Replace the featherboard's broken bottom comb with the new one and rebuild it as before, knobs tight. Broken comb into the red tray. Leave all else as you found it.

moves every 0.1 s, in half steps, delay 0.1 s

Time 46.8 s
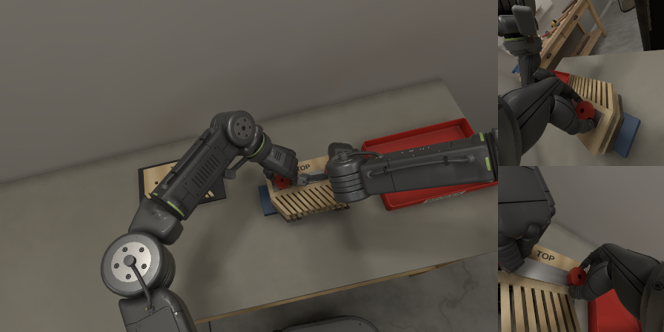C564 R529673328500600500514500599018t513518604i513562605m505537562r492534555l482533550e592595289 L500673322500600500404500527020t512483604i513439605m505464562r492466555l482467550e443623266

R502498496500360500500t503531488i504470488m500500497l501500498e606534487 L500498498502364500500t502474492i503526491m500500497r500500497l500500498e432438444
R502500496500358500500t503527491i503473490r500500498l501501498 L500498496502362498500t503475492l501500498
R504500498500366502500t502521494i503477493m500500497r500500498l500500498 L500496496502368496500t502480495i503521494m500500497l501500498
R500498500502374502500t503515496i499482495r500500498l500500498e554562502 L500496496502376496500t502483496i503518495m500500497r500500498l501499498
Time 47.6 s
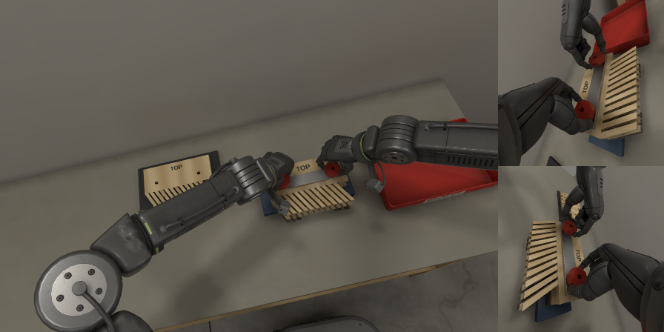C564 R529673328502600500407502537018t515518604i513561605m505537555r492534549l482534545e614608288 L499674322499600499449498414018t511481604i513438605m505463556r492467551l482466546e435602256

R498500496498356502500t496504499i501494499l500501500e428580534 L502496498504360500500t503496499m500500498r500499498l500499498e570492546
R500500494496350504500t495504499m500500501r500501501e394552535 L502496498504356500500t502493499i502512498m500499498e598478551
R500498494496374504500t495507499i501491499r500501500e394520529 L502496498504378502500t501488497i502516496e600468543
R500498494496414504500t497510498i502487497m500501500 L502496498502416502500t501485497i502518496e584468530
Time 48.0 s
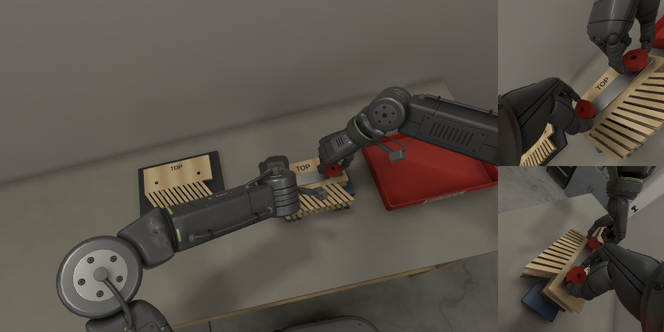C564 R529673328502600501406502465019t517518604i512562605m505537554r491535548l482535544e606621292 L499673322501600499517499401019t513482604i512438605m505463554r492466548l482466544e443600261

Rt499505499i501494499m500500499 Lt501493499i500508499
R500498496498484500500t501500500i501500500r500499500 L502496496500484502500t501500500i500499500m500501501
R500498496500526500500t502500500i500501500e522488494 L502498498500526502500t501501500i500498500
R500498494500574500500t501499500i500502500 L502498498500572500500t501501500i500498500
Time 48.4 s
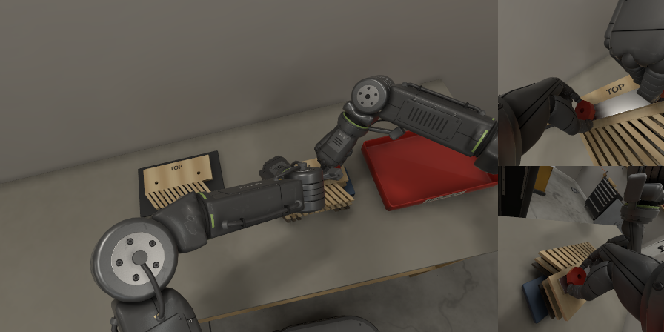C564 R529673328500600500425500434020t515517604i512562605m505537554r491535548l482535544e597621294 L500673322500600500550500414020t511482604i512438605m505462553r492466548l482466544e453596265

R500498494500616500500t501498500i500502500e592458474 L502498498500614500500t501502500i500498500e424506462
R500498494500638500500t501497500i500504500 L502498494500636500500t501502500i500497500
R498496494500644502500i500503500e562412466 L500498494500640500500t500502500i500498500e416532458
R496496494502638504500 L498498494502634498500
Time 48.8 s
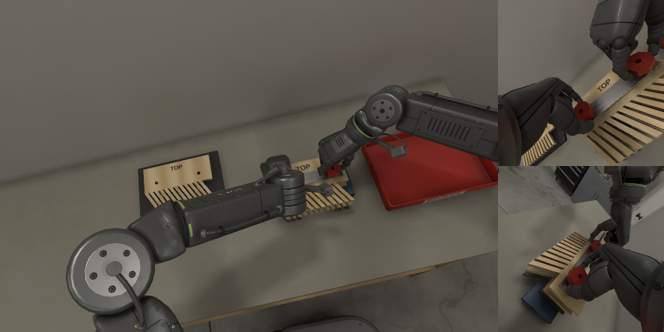C564 R529674328502600500403502476023t516515604i512565605m505537554r491535548l482535544e608616291 L500673322500600499506499400023t512484604i512435605m505463554r492466548l482466543e444596260

R494496494502628504500t499499500m500500502r500500501l500499501e464348464 L496498498502624498500t500502500m500500503r500501502l500500501
R496496496500610506500t497499500m500500505r500500503 L498496500504610496500m500500505r500501505l500501505e450576488
R500496496500598504500m500499506l501498503e392352459 L498496502504596496500m500500505e458600498
R504496496498588504500m500500505e420410472 L498498500502588496500m500500505l500500503
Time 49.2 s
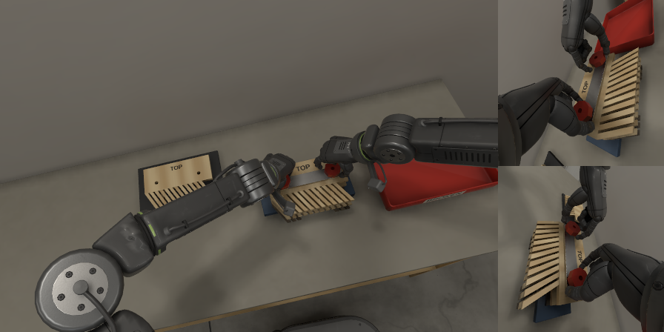C564 R528674327502600500411501545026t516513604i512567605m505537556r492534550l482534545e607595286 L500673321498600499441498419025t512486604i512434605m505463557r492467550l482466545e435602256

R502498496500598502500t498499500m500500503r500500502l501499502e466480496 L496498498500596498500t500501500r500500502l500500501
R502498500500616502500m500500502e498542524 L498500498500614498500l500501502
R502498504504636502500m500500502r500500502l500500502e496576542 L502500498500632498500m500500501r500499502
R504494506504646502500t499501500i500499500r500499503l500500503 L504500500500642496500t500499500i500501500m500500501e578554562
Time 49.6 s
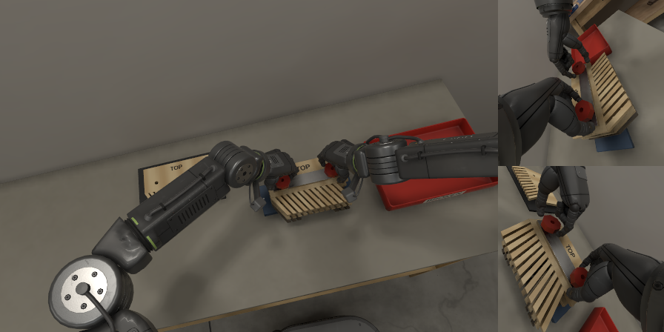C564 R528674327501600498445502583026t513513604i512567605m505536561r492534552l482533547e598586283 L499673321499600499409498458026t512487604i512434605m505463561r492467554l482467549e432617257

R504494504504624502500t500502500i501498500e444542528 L504498500500622496500t501496500i501504500e582524558
R502496500504586500500t500511499i501489499m500500499r500500501l500501500 L502496498502584496500t501487498i501513498m500500499r500500499l501500499
R502498496t500502500i500497500m500500501r500500501l500501500 Lt500496500i500504500m500500501r500500501l501500500
R502498496500514500500t500504500i500496500m499500500 L502496496502514500500t500489498i501512498m500500499r500500499l500500499
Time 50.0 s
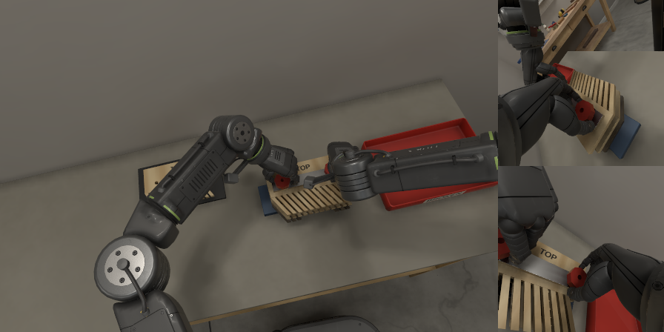C564 R529673328499600500509500600022t513515604i513563605m505537562r492534555l482533550e593594288 L499674322500600499403500523021t513484604i513438605m505463562r492466555l482467550e442623266

R502498496500472500500t502517496i502484496m500500499r500500499l500500499 L502496498500474502500t502476493i504524492m500500498r500500498l500500498e486488490
R502500498500424500500t503530490i504471490m500500497r500500497l500500498 L502498500500426502500t503467488i505532487
R502500498500384500500t503532488i504469487 L500498500500386502500t502471490i503527489m500500497r500500498l501499498e434456452
R502498498500362500500t503530489i503471489m500500497r500500498l501500498e608540491 L500498498502364500500t503473492i502526491m500500497r500500498l501499498
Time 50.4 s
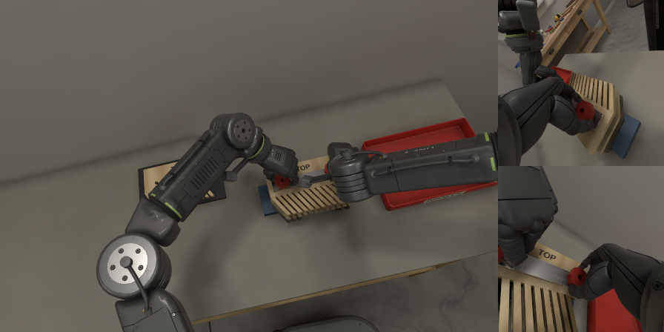C564 R529673328500600500503500600017t513518604i514561605m505536561r492534554l482533549e594595288 L500673322500600500402500518018t513482604i514440605m505463560r492466553l482467548e441622265

R502498498500360500500t505527491i500474490m500500497r500500498l501501498 L498496500502362498500t502477493i503522493r500500498
R504500498500368500500t504523493i501477492r500500498 L498496498502370496500t500483496i503517496m500500497r500500498l500500498e490390464
R502498500502378502500t501515496i503483496m500500497r500500498l500500498e552554500 L498496498502380496500t498490498i502511498r500500498l500500498
R500498500502384504500t501509498i499488497r500500498l500500498 L498498496502388496500t498492499i502508499m500500497r500500498e540392490
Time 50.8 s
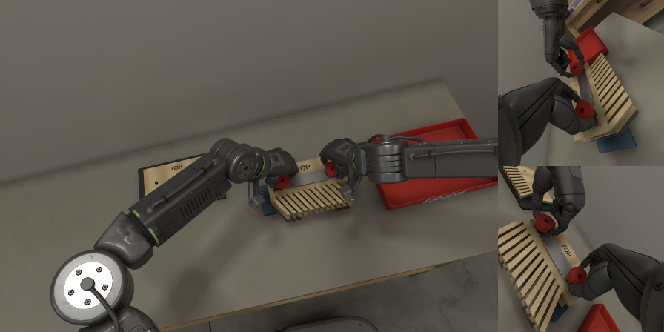C564 R529673327501600499436502577017t513520604i515562605m505537557r492534552l483534546e609599287 L500673322498600499414498448018t515482604i512440605m505463557r492466551l483466546e433610257

R500498502500390504500t500506499i501491499m500500498r500500498 L500498494502394498500t498494499i501506499e530444500
R500498502500388504500t499504499i501494499m500501498r500501498l500501498 L500498496502392498500t498496499i500505499m500499499r499499499l500499499e514498510
R498498500498376502500t498506499i502492499l500501499 L500498498502380498500t500497499m500500501r499499500l500499500
R498498498498364502500t497509498i502488498 L498498500504366498500t502494499i501511498
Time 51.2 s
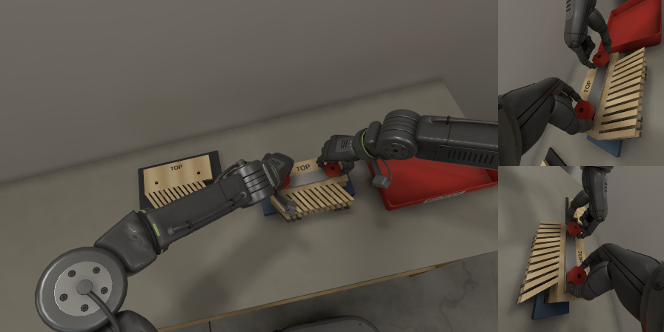C564 R529673328502600500404501526018t515518604i512562605m505537555r492534549l482534544e614611288 L500673321499600499457498410019t511482604i513437605m506463554r492466549l482466544e438597256

R498498496496354502500t497514497i502484497r500501499e408566534 L500498500504356500500t502489498i501516497m500500501r500499500e580496550
R500498494496362504500t497517495i502481495m500500499e392532531 L500498500504366500500t502482496i502523494m500499499r500499499e596484547
R498498494496402504500t497516496l500500499 L502496498502404502500t501481495l500500499
R498498494t498515497i502482496r499501499 Lt501482495i502519495m500499498r500499498
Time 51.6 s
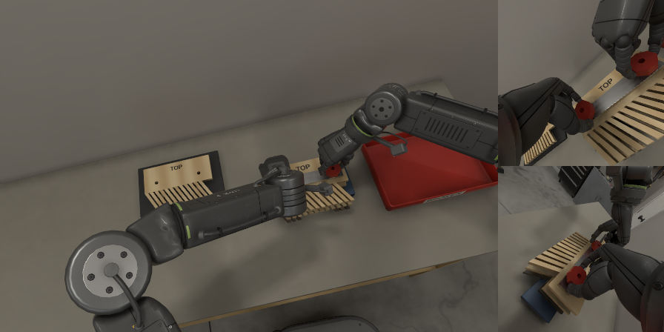C564 R529673328501600501411502455018t515519604i513562605m505538554r492535548l482535544e604622293 L500673322501600500527499404018t513482604i513439605m505463555r492465549l482466544e447598262

R498498494498478500500t498514497i502483496 Lt501485496i502515496
Rt498513497i502485497 Lt501489498i502512498l500499499
Rt498511497i501487497 L500498496t501492498i501509498
Rt498510498i500490498 Lt501493499i501508499
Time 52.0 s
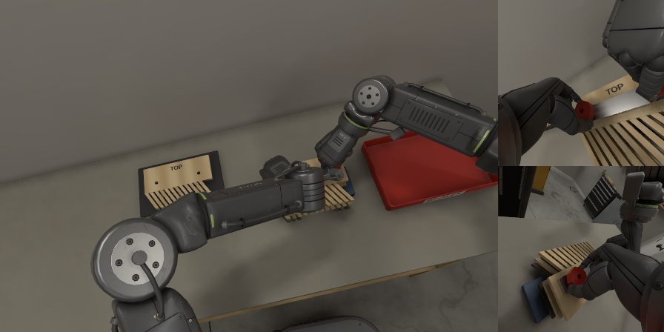C564 R529673328500600500424500435018t513518605i513561605m505537553r491536547l482535543e598622294 L500673322500600500549500413019t512482604i512439605m505462553r492464547l482465543e453596265

R500498496500498500500t499509498i500491498 L500498496500498500500t501495499i501507499
R500498496500496500500 L500498496500494500500t501494499i501508498m500501501r500500501l501501501
R498498498500494500500t500506499i501494499e484492502 Lt501496499i501506499
R498498498500498500500t500502500i500499500 Lt500499500i500502500m500499500r500500499l500499500
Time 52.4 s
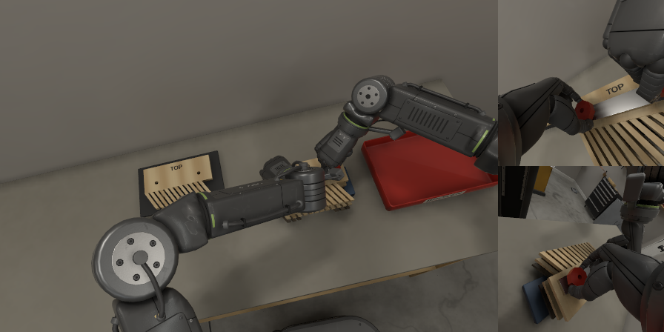C564 R529673328500600500425500434019t512517604i513561605m505537553r491536547l482535543e597622294 L500673322500600500550500413019t512482604i513438605m505462554r492464548l482465543e453596265

R500498498502514500500t500499500i500501500 L500498498500516500500t500501500i500499500m500499499r500500499l500499499
R500500496502558500500t499499500i500502500 L500498498500558500500t500502500i500498500
R500500496502600500500t499498500i500502500e584472478 L502500498500600500500t500503500i500498500e428508466
R500498494500632500500t500498500i500503500 L500498496500632498500t500503500i500497500
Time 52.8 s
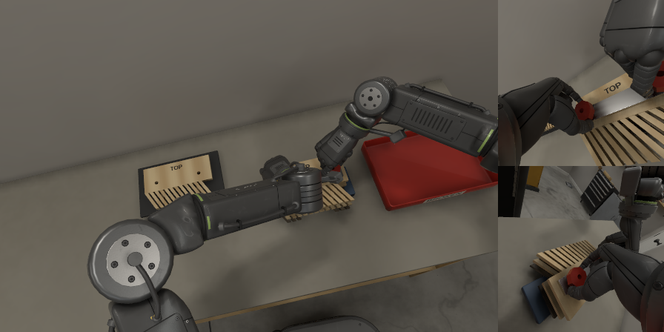C564 R529673328501600500416501445022t512516605i513563605m505537553r491536547l482535543e599620294 L500673322500600500538500407022t512484604i513436606m505462553r492464547l482464543e451596264

R500496494500642502500t500497500i500503500e576426466 L500498494500642498500t500503500m500501502r500500501l500501501
R498496494500638504500 L498498494502640498500m500501505r500502503l500502502e424534462
R496496494502630506500t500498500e488364466 L498496498502630498500m500502506r500502505l501502505
R496498496500616506500m500499504r500499504l500499501 L498496500504616496500m500501506r500501503l500501503
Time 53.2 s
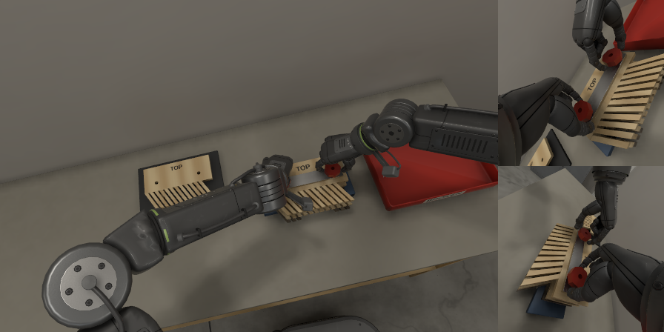C564 R529673328502600500401502516026t512513605i513566605m505537553r491536547l482535543e611610289 L500674321499600498466498406026t512487604i513433606m505463556r492465549l482466544e439599258

R498496496500602504500m500500505r500499503l500498505 L498496502504602496500m500500504r500500502
R502496496498592504500m500500506r500499506l500499503e402382465 L498496500504592496500m500500503r500500502l500500501
R504496496500590502500m500500505e444446484 L498496500502592498500
R502498498500606502500m500500504r500499504l501499502e490518512 L498498498502608498500i500501500l500500501
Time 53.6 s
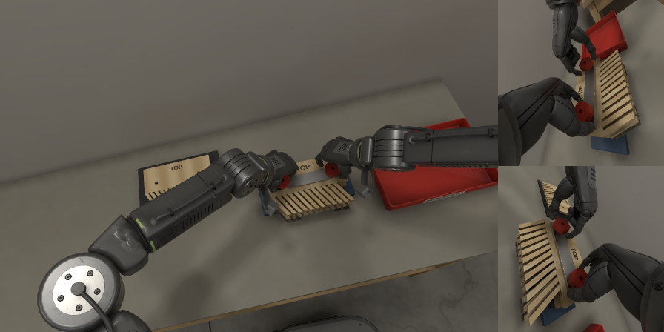C564 R528673327501600499424501566027t512512605i513566605m505537558r491534552l481533546e600586283 L500673321499600499421499438026t512487604i513433606m505464561r492466552l482467547e432607256

R502498504502626502500l501499503e502566536 L502498500500626498500r500500502l500500501
R502496506504642502500m500500502e480574542 L504500500500642498500l500500501
R504494504504640502500t501503500i500497500r500500501l500500502 L502498500500640496500t501498501i500503500r500500502l501501502e590546566
R504494500504606500500t501509499i501491499m500499500r501500500 L502498498500606496500t501492500i501508499r500500501e580518552
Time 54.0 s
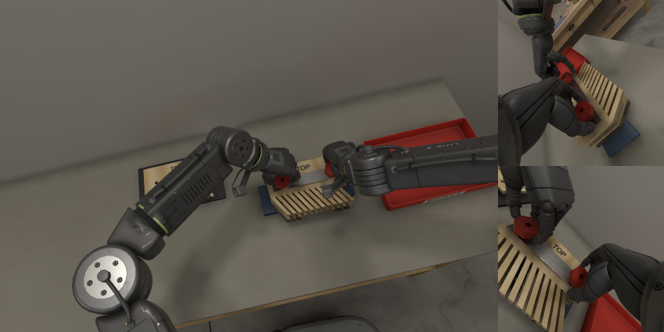C564 R529674328500600499480501598026t512512605i513566605m505537562r491534555l482532549e598591286 L499673322498600500400498499026t512487604i513434606m505464562r492466554l482467548e436620261

R502496496502564500500t500503500i500498500 L502496496500566496500t501497500i500503500
Rt500503500i500497500 L502496496500528500500t500495499i500506499
R502498496500496500500t502515497i502485497m500500499r500500499l501501499 L502496496500496500500t501485496i502516496m500500498r500500498l500499499
R502498498500448500500t503528491i504472490m500500497r499500497l501500498 L502498498500448502500t501475492i503525492m500500497l500500498e464482476
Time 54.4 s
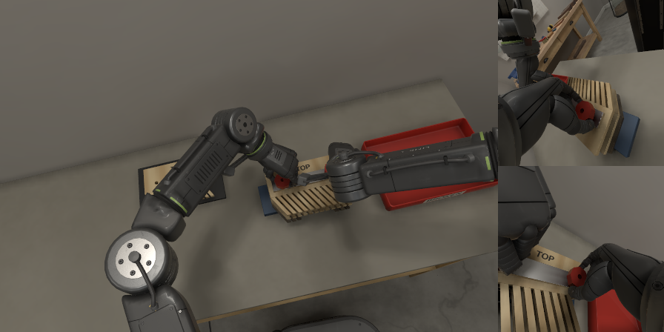C564 R529673328500600500517500599020t512517604i513563605m505536562r492534555l482532550e591594288 L499673322501600500406501535020t513483604i513439605m505464562r492466555l482468550e445622267

R502500498500404500500t503532488i504468487 L500498500502402502500t502474492i503525492r500500497l501500498
R502498498500370500500t502527491i502473490m500500497l500500498e608538491 L500498500502370502500m500500497l501500498e426446444
R502498498500358500500t504526492i500474491m500500497r500500498l501500498 L500496500502358500500t502477493i503522493m500500497r500500498l501500498
R502500498500362500500t504522493i501477493r500500498 L500496500502364496500t501480495i503519495r500500498l500500498e472400456
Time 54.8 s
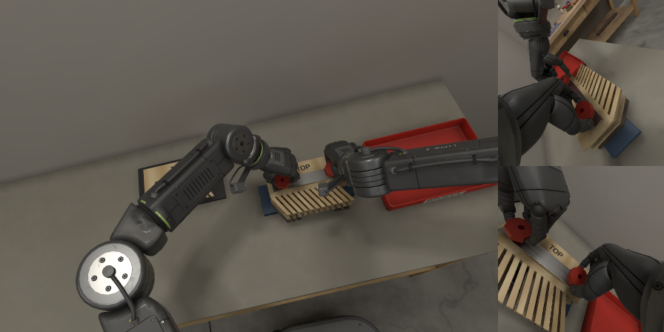C564 R529673327500600499469501595016t512519604i512561605m505536558r491534552l482533547e600595287 L499673322498600500401498487017t513481604i512440605m506464558r492466552l483467547e438618262

R502498500502372502500t502516496i503482496m500500497r500500498l500500498 L500498498502372496500t499485497i502516497m500500497r500500498l500500498
R502498500502384504500t500509498i502488498r500500498l500500498e546564504 L500498496502382496500t498489498i501511498r500500498l500500498
R500498502502394504500t499505499i502491499m500500498r500500498 L498498496502394498500t498492499i501508499m500500498r500500498e578364492
R500498502500400504500t499504499i502493499m500501498r500501498l500501499 L498498494500402498500t499494499i501505499m500499498l500499499e562416500
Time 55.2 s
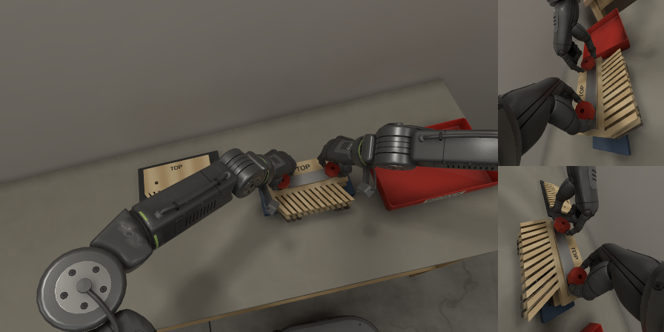C564 R529673327502600499416502554017t513519604i512562605m505536555r492533550l482533545e611601287 L500673322499600500432499427019t512483605i513440605m506464555r492466550l482467545e437600256

R500500500500396502500t498502499i501495499m500501500r500501500 L498500496500398498500t501496499i501503499m500499500r499499499e524484508
R498500500500382502500i501495499m500501502r500502501l500501501 L498500498502382498500t502497499i500503499m500500502r499498500l500499501e500540524
R498498498500366502500t497505499i501493499 L498498500504366498500t502497500i500507499m500500503r500499501e514556540
R498498496498354502500t498511498i502488498 L500496500504354500500t502492499i501514498e552538550
